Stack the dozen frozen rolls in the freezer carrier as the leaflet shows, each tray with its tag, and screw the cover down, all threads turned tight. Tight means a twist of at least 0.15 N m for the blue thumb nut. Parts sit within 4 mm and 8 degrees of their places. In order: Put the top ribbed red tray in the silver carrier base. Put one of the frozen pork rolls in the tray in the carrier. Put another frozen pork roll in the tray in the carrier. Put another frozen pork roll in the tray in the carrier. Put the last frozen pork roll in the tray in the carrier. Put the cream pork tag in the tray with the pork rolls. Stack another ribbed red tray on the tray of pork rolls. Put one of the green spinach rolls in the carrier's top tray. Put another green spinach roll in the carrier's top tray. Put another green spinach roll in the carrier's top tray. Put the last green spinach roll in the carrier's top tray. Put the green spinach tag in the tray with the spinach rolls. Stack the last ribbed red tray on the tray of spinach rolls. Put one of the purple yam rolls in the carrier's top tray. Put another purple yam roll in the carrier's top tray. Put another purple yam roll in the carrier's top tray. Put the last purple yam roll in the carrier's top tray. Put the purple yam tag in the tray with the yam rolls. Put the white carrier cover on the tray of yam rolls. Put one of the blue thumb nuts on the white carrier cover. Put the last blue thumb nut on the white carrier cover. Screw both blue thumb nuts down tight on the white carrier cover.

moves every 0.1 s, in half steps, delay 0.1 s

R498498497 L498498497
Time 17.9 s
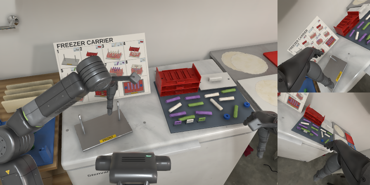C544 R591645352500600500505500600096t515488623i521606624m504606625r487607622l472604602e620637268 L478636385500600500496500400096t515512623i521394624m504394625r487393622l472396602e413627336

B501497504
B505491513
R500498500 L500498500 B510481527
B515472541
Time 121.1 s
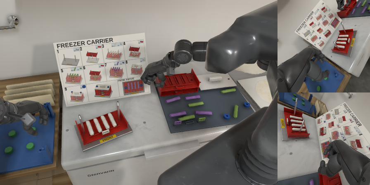C544 R518664435499600500405499533010t517527606i518561607m506543573r490540565l478539559e615604406 L418648364500600500476501403031t515476624i523430625m506430625r490460566l479461560e417594264

R579510572499462498500t500504499i500497499m500500499r500500499l500500499
R581512571500464500500t499500500i500501500m500500501r500500501l500500501
R578514570502464499500t500502501
R578516570502464499500r500500501l500500501
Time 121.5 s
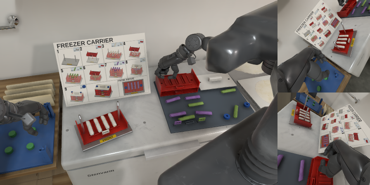C544 R534667450499600499400499509006t517531606i518561607m507543573r490540565l479539559e620608404 L418648364500600500476500403031t515476624i523430625m506430625r490460566l479461560e417594264

R574520568502464499500e465516509
R570526562502468499500e452514515
R547540541502478499500
R524546518
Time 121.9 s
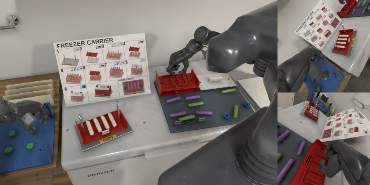C544 R548671463499600500401499486006t517532607i518562607m507543574r490540566l479539560e614611406 L418648364500600500476500403031t515476624i523430625m506430625r490460566l479461560e417594264

R508534502
R503512501502500499500
hold
hold
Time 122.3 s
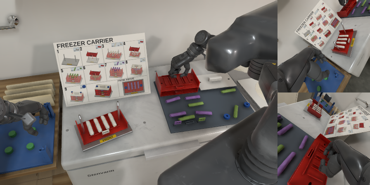C544 R550677464500600500401500483006t517532607i518562607m507543574r490540566l478539560e611615406 L418648364500600500476500403031t515476624i523430625m506430625r490460566l479461560e417594264

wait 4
R501496497
hold
hold
hold
R501512497
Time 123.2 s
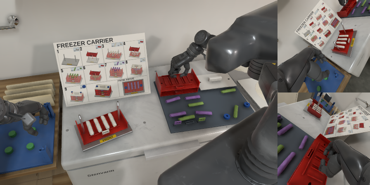C544 R550677464500600500401500483006t517532607i518562607m507543574r490540566l478539560e611614406 L418648364500600500476500403031t515476624i523430625m506430625r490460566l479461560e417594264

R499526496
R499532496
R499524498500498500500
R499518498
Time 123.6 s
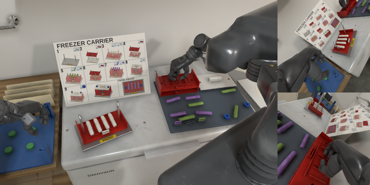C544 R550682464500600500401500483006t517532607i518562607m507543574r490540566l478539560e610617406 L418648364500600500476500403031t515476624i523430625m506430625r490460566l479461560e417594264

R501514497
R501508497
hold
hold
